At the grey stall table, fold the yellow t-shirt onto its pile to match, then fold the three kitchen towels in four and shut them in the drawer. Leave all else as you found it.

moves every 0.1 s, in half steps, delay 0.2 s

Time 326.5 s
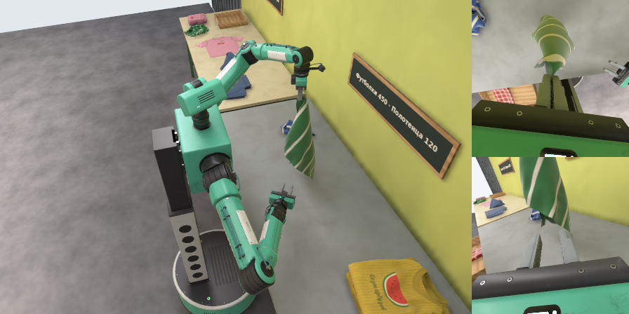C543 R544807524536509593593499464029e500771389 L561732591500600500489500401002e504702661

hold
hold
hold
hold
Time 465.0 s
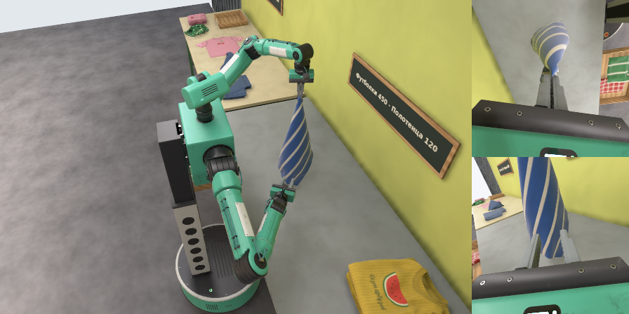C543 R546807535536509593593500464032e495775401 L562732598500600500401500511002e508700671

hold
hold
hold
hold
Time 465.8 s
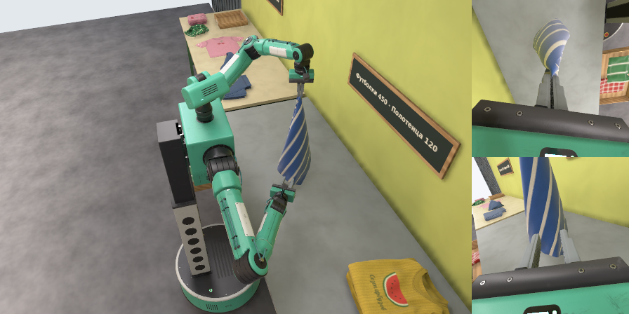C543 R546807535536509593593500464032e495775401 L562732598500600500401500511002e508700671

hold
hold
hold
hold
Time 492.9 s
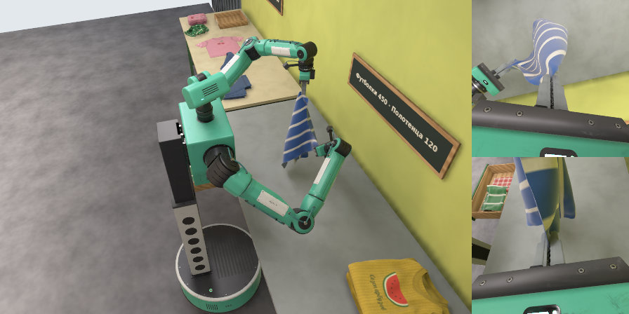C543 R582792570468564570591500542002e549805469 L568735607500600500519500598002e507703674

R514460463483508493500 L507508514500488500500
R514458467481508493500 L507508514500488500500
R512456469481508491500e523442482 L507508514500488500500e500500502
R510456471481508493500e524428476 L505508514500488500500
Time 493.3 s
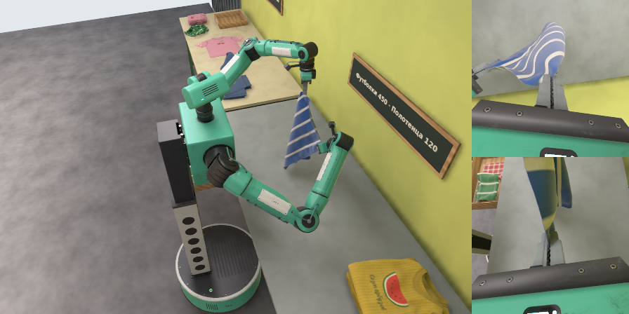C543 R585784561475574563593500537002e553797466 L570736609500600500510500600002e507704675

R510454471481508493500e522424472 L505508514500486500500
R510452473481508493500e521424479 L505510514500486500500
R510450477481508493500e519420483 L507512514500488500500
R509450481482508495500e517416487 L507512514500488498500
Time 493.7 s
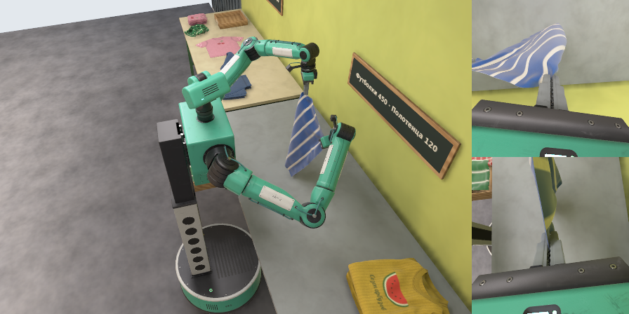C543 R588775555482582554595500531002e558783461 L572739612500600500500500600002e506705676

R509450483482508495500e516418495 L505512514500488498500
R507448487482508495500e514420501 L505512514500488500500
R507448489481506493500e513422507 L505514514500488500500
R507448491481502493500e511418511 L507514514500488500500
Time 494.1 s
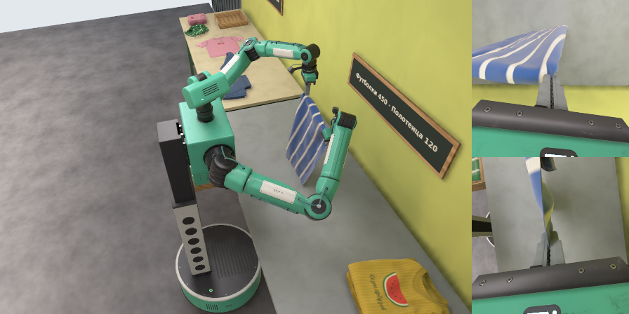C543 R591765551488590543597500526002e561766457 L574741615501600500491500600002e506706677

R506446496482500495500e509418517 L507514514500488500500e504506500
R504452498484500495500e505424520 L505514512500488500500e504510502
R504456502486500495500e503430520 L503512510500490500500
R502466502488500497500e501444518 L503510508500492500500
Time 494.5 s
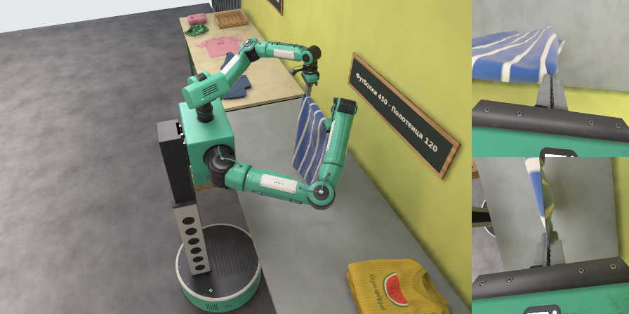C543 R592755549493595531597500523002e563750459 L576745618500600500483500599002e506707678

R500474502492500499500e501460516 L502506506500494500500
R500486500 L500502504
hold
hold
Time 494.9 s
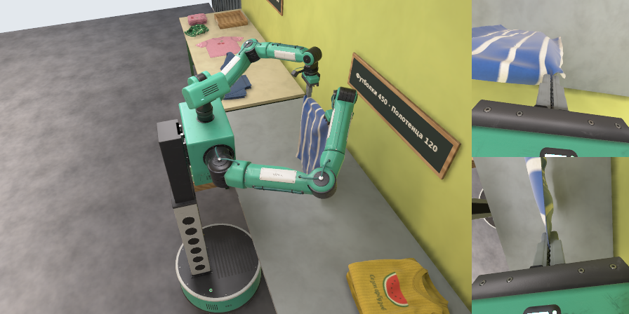C543 R593748550495597522597500523002e563737462 L577747619500600500477500597002e506708679

R496498498
hold
hold
L496498500
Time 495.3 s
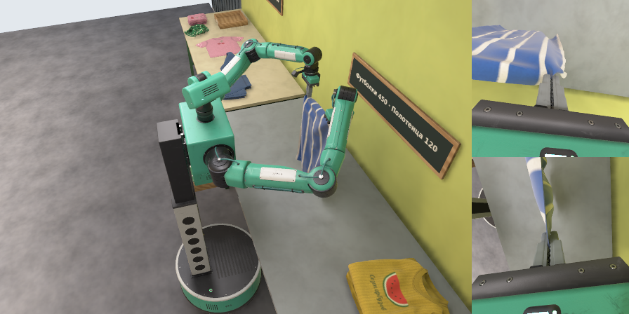C543 R594747550495597522597500523002e563737462 L577747619500600500477500597002e506708679

hold
hold
hold
hold
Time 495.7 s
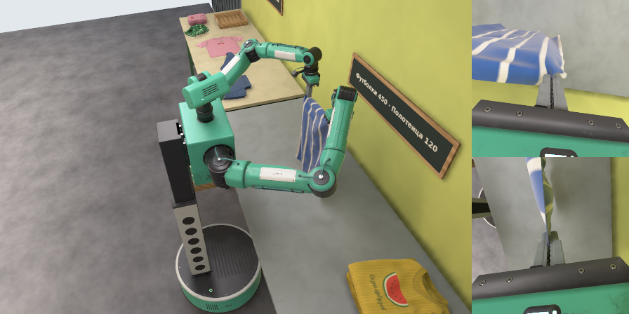C543 R593747550495597522597500523002e563737462 L577747619500600500477500597002e506708679

hold
hold
hold
hold
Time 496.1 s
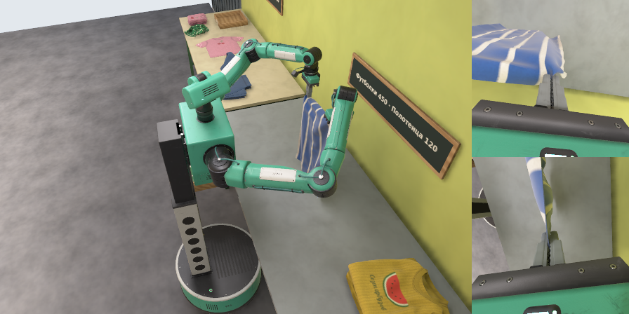C543 R593747550495597522597500523002e563737462 L577747619500600500477500597002e506708679

hold
hold
hold
hold
hold
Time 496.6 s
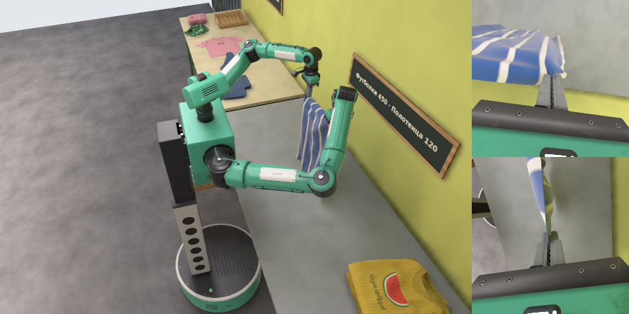C543 R593747550495597522597500523002e563737462 L577747619500600500477500597002e506708679

hold
hold
R496510500e498492496 L496510498
R496522500e493484486 L494522498
R492532497e493486484 L492534497
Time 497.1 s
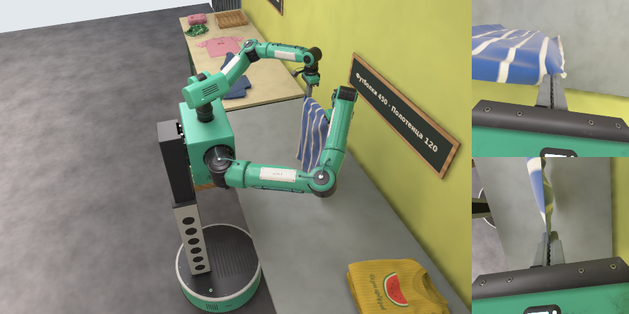C543 R593747550495597522597500523002e563737462 L577747619500600500477500597002e506708679

R488536495e491490479 L490538495
R483542491 L483542491
R479540485 L477540490
R471540482 L471540486
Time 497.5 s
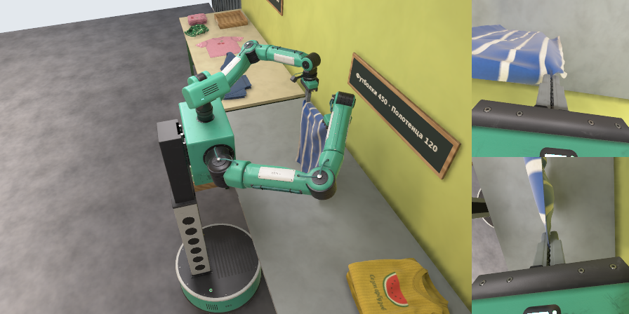C543 R592755549495597522597500523002e561734457 L576755619500600500477500597002e506711680

R465536480 L465538482
R461534481498500500500 L463534480e496506506
R461532483 L463532482
R463532482 L461532485
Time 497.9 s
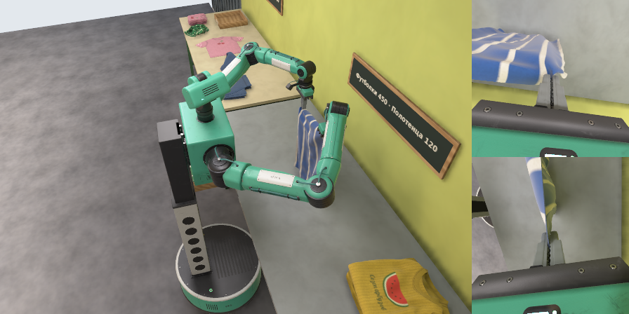C543 R587763546495597522597500523002e559738451 L570763615500600500477500597002e505714683

R463532484500500502500 L461534485
R463530484 L461532485
R461530485500500504500 L461532485
R459530483 L461532485
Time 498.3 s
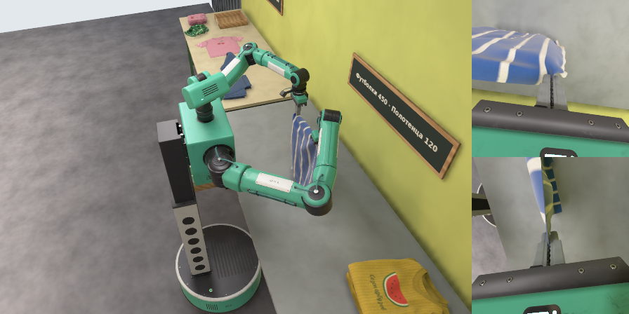C543 R579771542494598521597500523002e557741445 L562771612500600500477500597002e504716685

R459530483498498504500 L461532483
R461530483498498504500 L459530485e500506502
R461530485 L459530485e500504502
R461530485500500504500 L461532485e500508504
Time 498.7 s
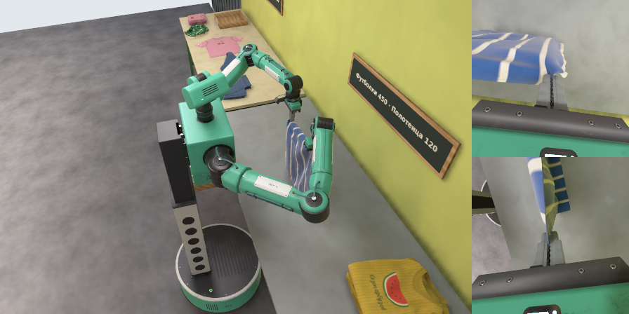C543 R571777539492598521597503524002e554745440 L554777609500600500477500597002e503719687

R459532485498500504500 L461532485
R459532485498500504500 L461532487
R461530485498498504500 L461532487
R461532485 L461532487500500502500
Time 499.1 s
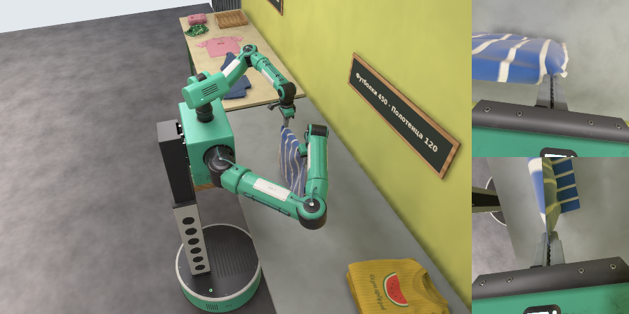C543 R563784536490597520597505524002e551748436 L547784605500600500477500597002e503720688

R461532487500500504500 L461532485
R461530487500500504500 L461532485500498502500
R461530485498498504500 L461534487498500502500e506510498
R461532485498498504500 L461532487498500504500
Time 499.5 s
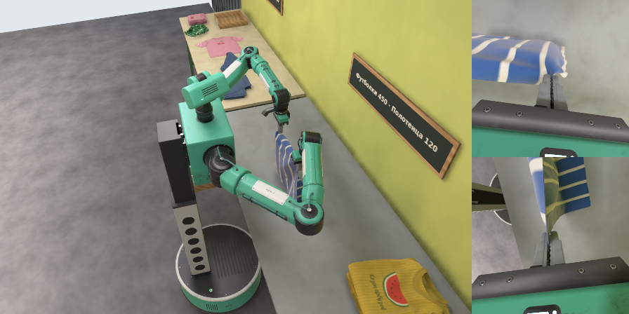C543 R556791533487597520597508525002e548751432 L539791603499600500477500597002e504722688

R461534487 L461532489
R461534487498500504500 L461534487
R463532486498500506500 L463536486498500502500
R463534488 L463536488498500504500
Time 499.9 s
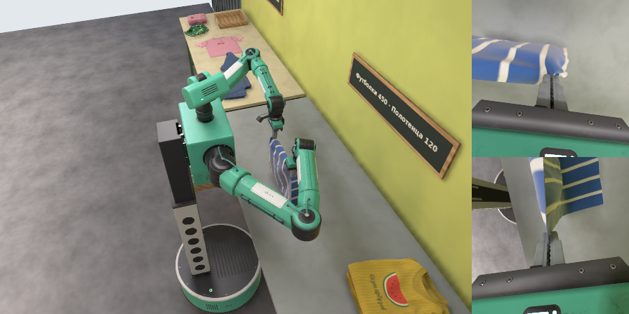C543 R548799530484597519596510525002e545754428 L531798600498600500476500597002e506725687

R463534488500498504500 L463536490
R463536488498498504500 L463536490500500502500
R463534488498498506500e491508493 L463534488500500502500
R463534488e491510491 L465536488500500504500e517520491
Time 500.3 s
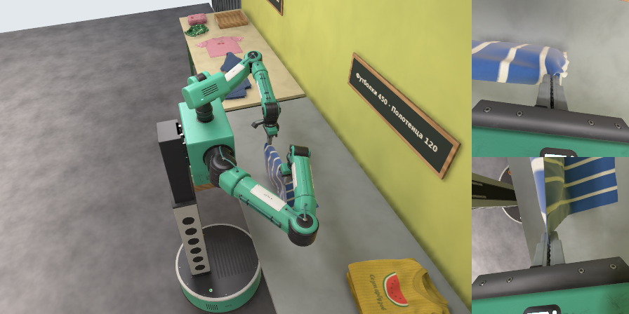C543 R541806527481596518595514526002e542757426 L524806597496600499477500597002e508729687

R465534488498498504500e489522491 L465536488498500504500e513518491
R467534490498500504500 L467534490
R471530492498500504500 L471530492500500502500
R478522494500498504500 L478522496500500502500
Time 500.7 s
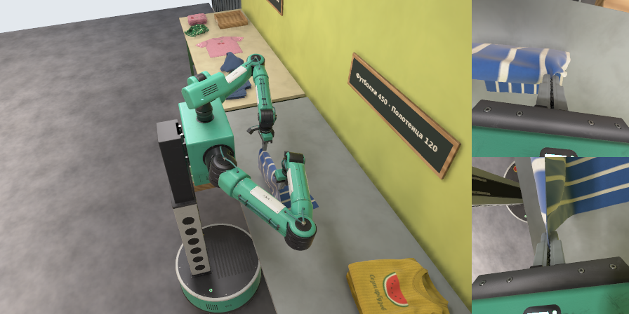C543 R534814525477596517595518527002e540760424 L517814595493600499477500597002e511733685

R484514495 L484516497
R490506499 L490508499
hold
hold
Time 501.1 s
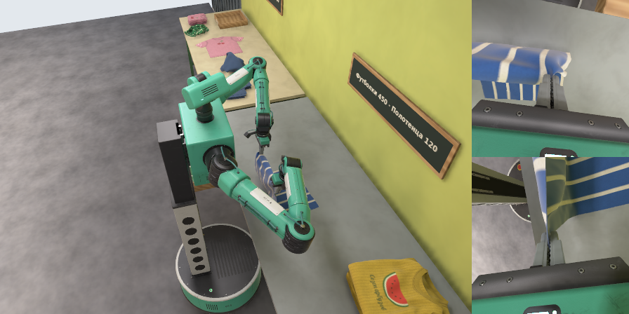C543 R530818524475595517594520528002e538763422 L513819594492600498477500597002e513736683

hold
hold
hold
hold
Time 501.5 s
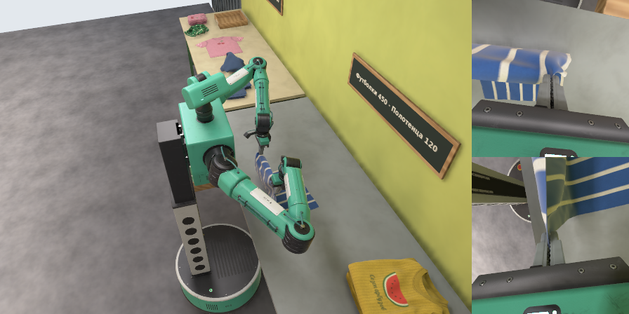C543 R530818524475595517594520528002e538764422 L513819594492600498477500597002e513736683

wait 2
R506508506498500504500 L504508506498498502500
R517516511496498506500 L513518509
R527524516497498508500 L523526512498498502500
R533528516499496508500 L527528514
R537532516499496508500 L529532516500498502500
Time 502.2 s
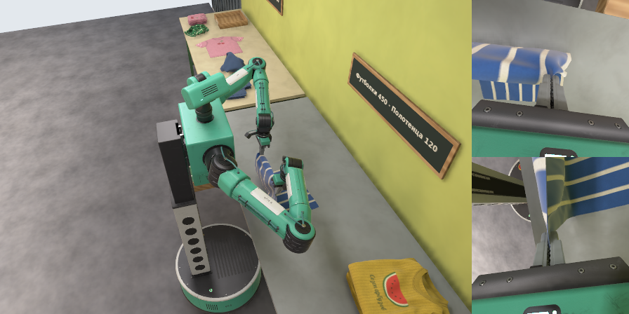C543 R532820525473595516593522528002e540765424 L515820594491600498476500597002e512738684

R539534517497496508500 L531534516
R539534519497494510500 L533536516500498500500
R541534519497494510500 L535536518
R541534519497496508500 L533536518500498500500e500518502
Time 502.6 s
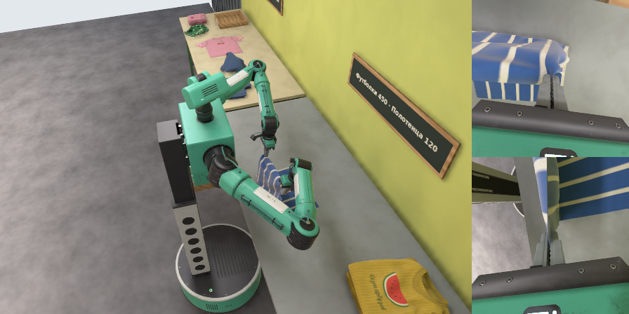C543 R540827528466593513591529530002e544768430 L521827597489599497475500597002e512742686

R539536519497496508500 L533536518500496500500e502512500
R539536519497496508500 L535536518
R539536519496496506500 L535536518
R539536519496496506500 L533536518500498498500
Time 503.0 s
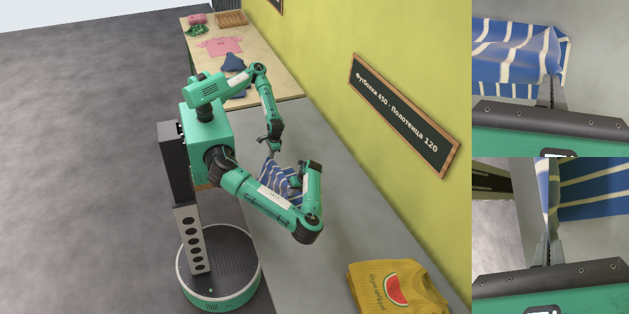C543 R549834532459591509587536533002e549772438 L529835601489599497473500596002e512746686

R539536519496496506500 L533536518500496498500
R539536519496496506500 L533538518
R537538520496496506500 L535538516
R537538518496496506500 L535538516502496498500
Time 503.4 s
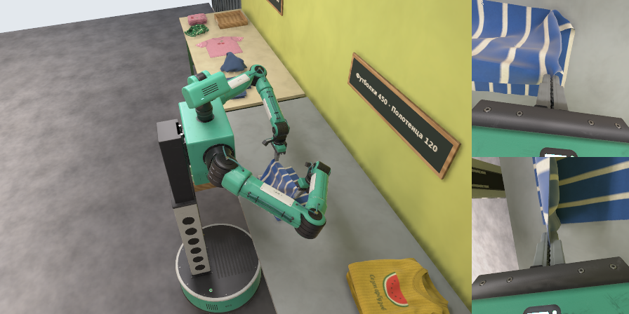C543 R558842536453588506584542534002e553776446 L536843604490599497472500596002e512750686

R537538518496496506500 L535538518
R537538518496498506500 L535538518502496496500
R535540518496498506500 L535538516
R537540518496496506500 L533540516500498496500
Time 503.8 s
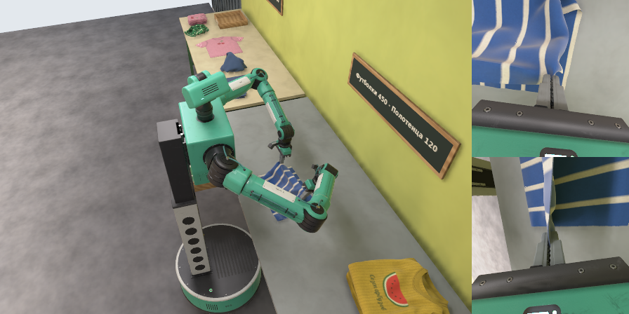C543 R566851540448586502580548536002e557781456 L544852608490599497470500595002e513755684

R537540518496496504500 L533540518502498496500e509522487
R535540518496496504500 L533540518502496496500e511520485
R533540516496498504500 L531540516502498496500e511520485
R531538514496498504500 L527536512502498496500
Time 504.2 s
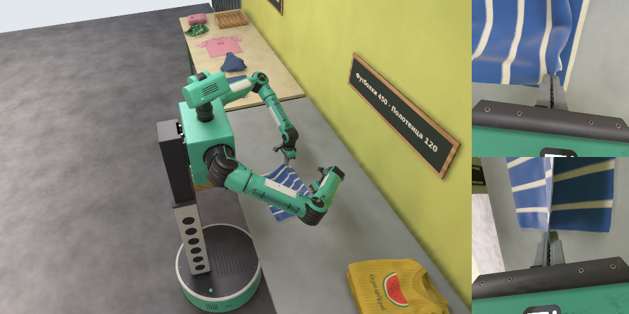C543 R575859543444583499577553536002e559785468 L552860611493600497468500595002e514760683

R527534512496498502500 L525530512502498496500
R519524509 L519524511502498496500
R513518507498498500500 L513518507
hold
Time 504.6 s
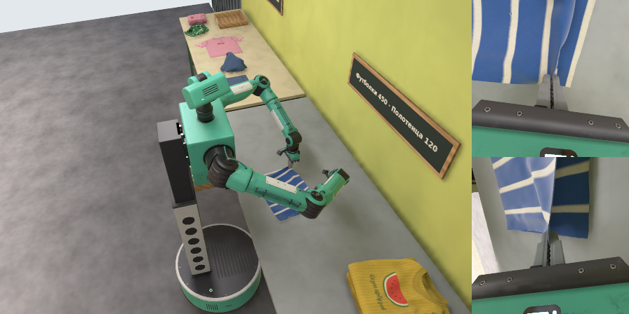C543 R582867547441581495574556536002e560789480 L558868614495600499467500594002e516764680

R500502500 L500500500500500498500
hold
hold
R498498500
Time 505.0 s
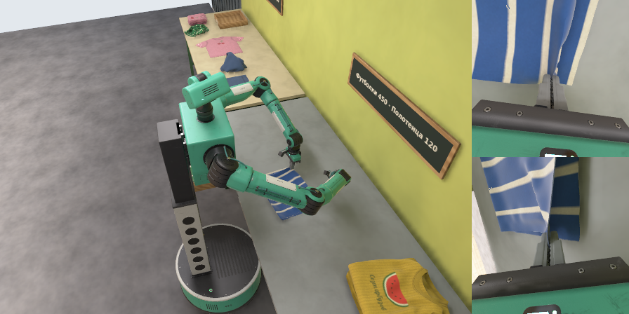C543 R583870548441580494574557536002e560791484 L560871615496600499467500594002e516765680

hold
L498498498
L500498498
hold
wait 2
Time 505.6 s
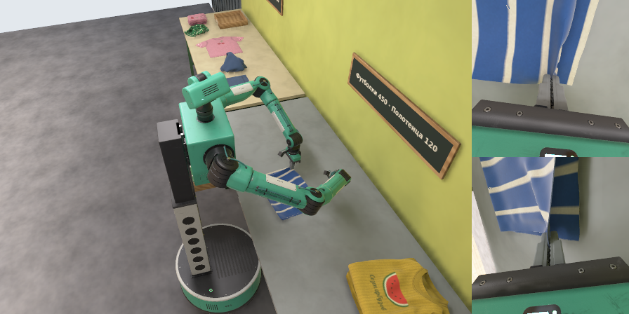C543 R583870548441580494574557536002e561791484 L560871615497600499466500594002e516765680

hold
R504498504 L502500504
R511500507498498502500 L509500507
R515504511 L513502511502500498500
R513506509496500504500 L513506509502500496500
R506510504494500504500 L504512504502500496500
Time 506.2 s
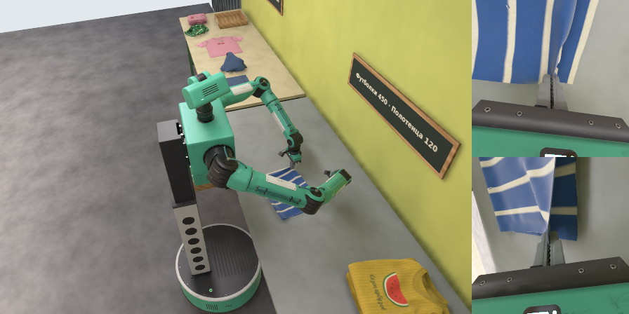C543 R585870548440580494573557536002e561791486 L561871615497600499466500594002e516765679

R498512498494498504500 L498516498
R492514495496498502500 L496518496502500496500
R492512495496500502500 L496518496
R494510494496500502500 L494516496
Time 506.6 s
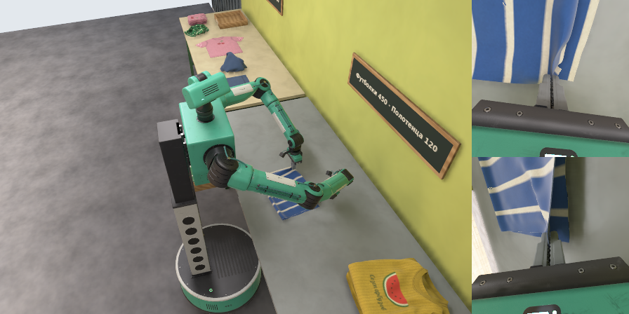C543 R587873549438578491571561535002e560792493 L563873617499600500467500594002e516767679

R496508496496500502500 L494514496
R496506496496500500500 L496508496
L496506498
hold
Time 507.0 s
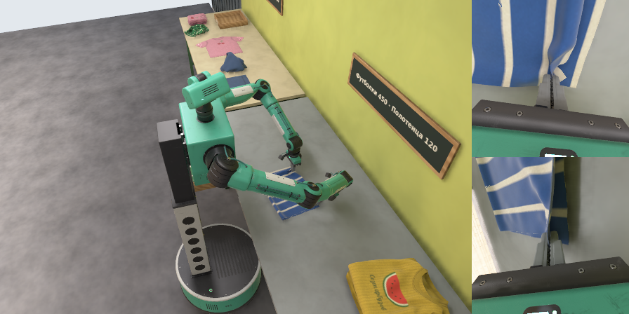C543 R586875548436576489570563533002e560794496 L562877616500600500467500594002e516769678

R496498498
hold
hold
hold
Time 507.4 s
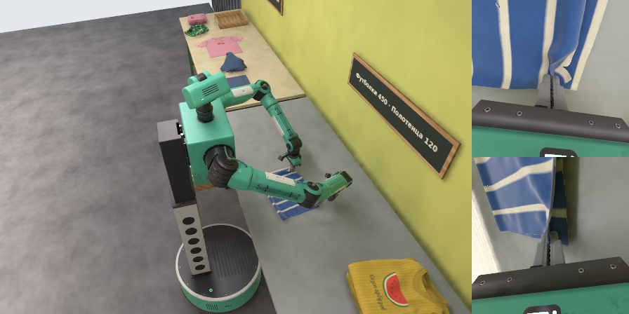C543 R585876548437576488570564533002e560794496 L562878616500600500467500594002e516770678

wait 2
L498500498
hold
L498502500
hold
L498500500500500500511
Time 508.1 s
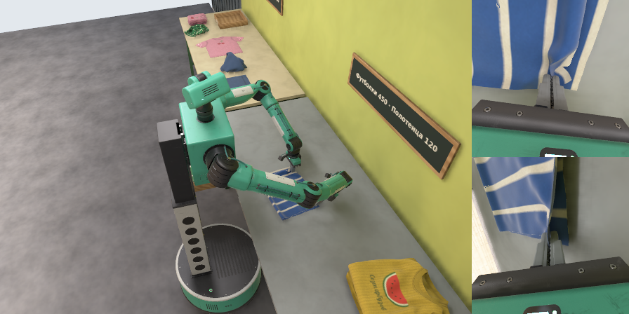C543 R585876548437576488570563533002e560794496 L562878616500600500467500594002e516770678

L498500500
L496500502500500500513
L496498504
L496496506500500500504
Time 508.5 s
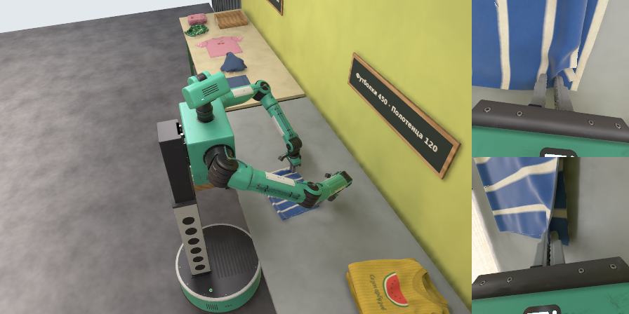C543 R585876548437576488570563533002e560794496 L562879616500600500467500594017e516770678

L496496506
L496498506500500500504
L496500504
L496502504500500500504
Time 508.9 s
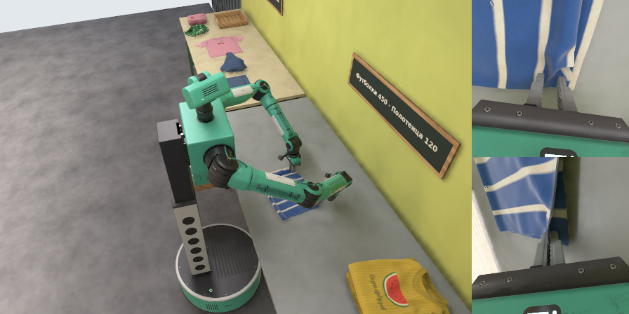C543 R585876548437576488570563533002e560794496 L562879617500600500467500594025e516770679

L494502504
L494502506500500500505
hold
L496500504500500500504
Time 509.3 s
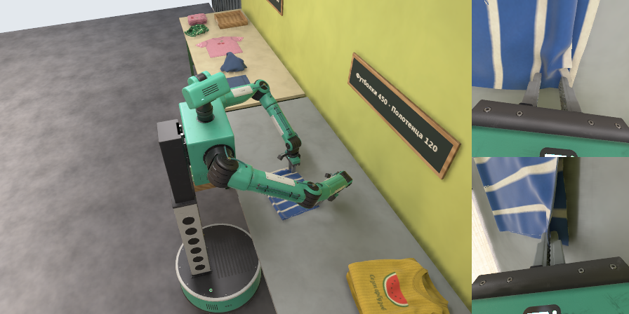C543 R585876548437576488570564533002e560794496 L561879619500600500467500594034e515770679

L496500504
L496500506500500500504
L496500506
L496500506500500500504
